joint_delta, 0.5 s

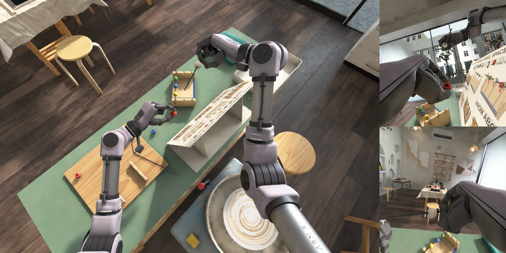R joints 45 -6 83 49 -77 -11, 679 -34 354, 6 67 -74, 77 44 46, 0, tips 15 39 109, 21 51 110, 5 44 70, -11 41 62, -27 38 56. L joints 9 3 99 82 -49 -46, 571 70 197, 37 -78 -50, -61 21 -77, 9, tips 15 -28 124, 21 -59 125, 5 -45 63, -12 -43 56, -28 -40 51. Torso joints 555. Base. Head 0 65. Camera 221 0 806, 43 0 -90, 0 -100 0

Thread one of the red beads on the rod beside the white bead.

Rt501504497i499495497m500500500r500500499l500499500 L471492554727550274491t503489498i499509496m500500500r500500500l500500500 B500500500
